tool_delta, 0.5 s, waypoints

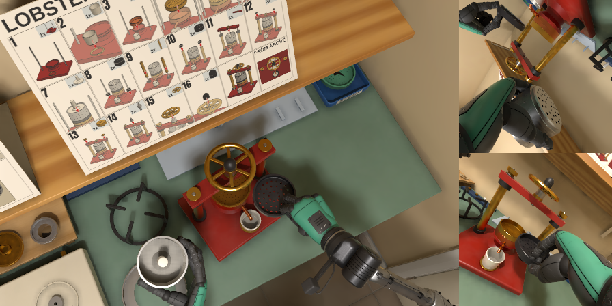R 141 1057 220, -26 91 33, -53 -42 74, 0, tips 15 40 124, 23 54 126, 6 55 125, -11 42 56, -22 42 51. L -128 977 100, -72 -23 65, -67 0 -74, 96, tips 13 9 124, 21 -104 125, 4 -102 126, -12 -102 122, -28 -105 101. Base. Camera 1191, 1 95 32, 100 -1 0

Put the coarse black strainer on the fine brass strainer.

R562544516500500500501t503520492i498490496m499490495r500500500l501500500 L499500500500500500485t498460502i499519504m500519500r500509502l500500500 B500500500
